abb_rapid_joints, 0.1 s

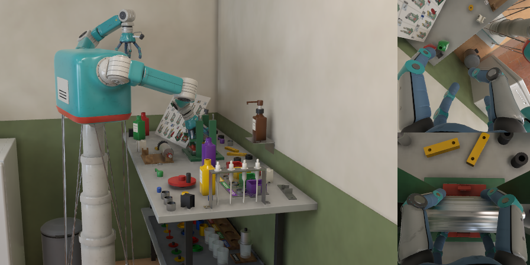R joints 72 16 -87 74 45 -73 -127, 543 -47 86, 48 -12 -87, -77 -53 -35, 74, tips 0 -47 123, 44 0 123, 0 41 123, -40 0 123. L joints 79 89 -36 119 -57 115 -38, 310 348 477, 0 0 -100, -12 -99 0, 26, tips 0 20 123, 65 0 123, 0 -20 123, -66 0 123. Torso joints 590. Base. Camera -662 -2252 646, 46 86 -21, 88 -47 0
T_ROB_R: MoveAbsJ [72.5,16.3,-87.2,74.2,45.3,-73.4,-126.7], vmax, fine, tool0;
T_ROB_R: g_MoveTo 74.5;
T_ROB_R: Set_thumb [0.0,-46.5,123.2];
T_ROB_R: Set_index [44.3,0.0,122.9];
T_ROB_R: Set_middle [0.0,41.4,122.9];
T_ROB_R: Set_ring [-40.2,0.0,122.8];
T_ROB_L: MoveAbsJ [79.0,88.7,-36.0,119.1,-57.4,114.7,-37.5], vmax, fine, tool0;
T_ROB_L: g_MoveTo 25.9;
T_ROB_L: Set_thumb [0.0,19.5,123.0];
T_ROB_L: Set_index [64.6,0.0,122.8];
T_ROB_L: Set_middle [0.0,-19.8,123.1];
T_ROB_L: Set_ring [-66.0,0.0,123.1];
Set_torso [590.2];
Set_base [0.0,0.0,0.0];

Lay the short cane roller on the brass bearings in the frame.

T_ROB_R: MoveAbsJ [72.3,16.6,-87.1,74.8,45.1,-73.2,-126.2], vmax, fine, tool0;
T_ROB_R: g_MoveTo 74.7;
T_ROB_R: Set_thumb [0.0,-48.2,123.2];
T_ROB_R: Set_index [46.1,0.0,122.9];
T_ROB_R: Set_middle [0.0,43.0,122.9];
T_ROB_R: Set_ring [-41.8,0.0,122.9];
T_ROB_L: g_MoveTo 26.0;
T_ROB_L: Set_index [63.9,0.0,122.8];
T_ROB_L: Set_middle [0.0,-19.4,123.9];
T_ROB_L: Set_ring [-65.1,0.0,123.0];
Set_base [-0.1,0.0,0.0];
